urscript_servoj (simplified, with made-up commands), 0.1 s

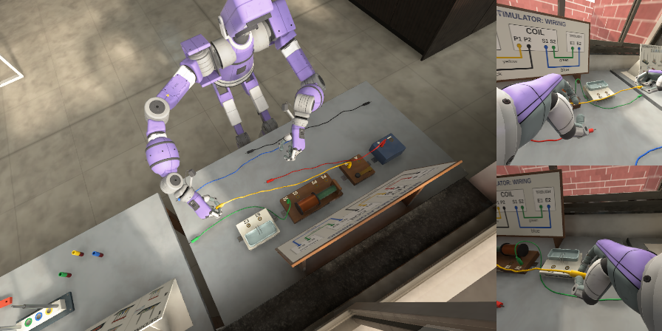R joints 134 61 -129 57 -19 40 160, 638 -410 126, 7 59 -81, 99 -12 0, 1, tips 18 34 106, 19 56 108, 7 45 62, -10 42 56. L joints 80 12 -37 99 44 -73 58, 582 -85 175, -8 -67 -74, -99 12 0, 14, tips 17 -27 107, 18 -67 108, 6 -44 74, -10 -40 66. Torso joints 355. Base. Camera 1053 -364 1158, -45 12 -88, 46 88 -12
right: servoj([2.3468, 1.0610, -2.2443, 1.0027, -0.3328, 0.7038, 2.7844])
right: rq_move(251)
right: set_thumb([0.018, 0.034, 0.106])
right: set_index([0.019, 0.056, 0.108])
right: set_middle([0.007, 0.045, 0.062])
right: set_ring([-0.010, 0.042, 0.056])
left: servoj([1.4040, 0.2179, -0.6519, 1.7217, 0.7636, -1.2800, 1.0131])
left: rq_move(219)
left: set_thumb([0.017, -0.027, 0.107])
left: set_index([0.018, -0.067, 0.108])
left: set_middle([0.006, -0.044, 0.074])
left: set_ring([-0.010, -0.040, 0.066])
set_torso([0.355])
set_base([0.000, 0.000, 0.0000])

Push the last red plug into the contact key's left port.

right: rq_move(255)
right: set_thumb([0.019, 0.043, 0.102])
right: set_index([0.020, 0.047, 0.103])
left: servoj([1.3586, 0.2154, -0.6638, 1.6270, 0.7756, -1.1746, 0.9151])
left: set_thumb([0.017, -0.026, 0.107])
left: set_ring([-0.010, -0.040, 0.065])
set_base([0.000, 0.000, 0.0001])
